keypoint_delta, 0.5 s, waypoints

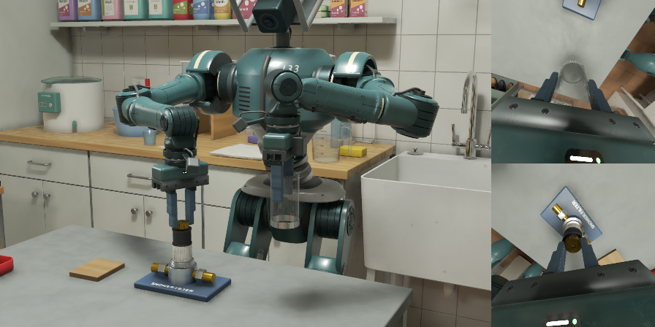R -136 380 1274, 0 100 0, -81 0 -59, 29. L 72 302 1203, 1 100 0, 34 0 94, 56. Base. Camera 528, 0 20 98, 100 0 0

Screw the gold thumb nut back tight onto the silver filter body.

R500502500479500462521500538 L499499500497501492504501509 B500500500
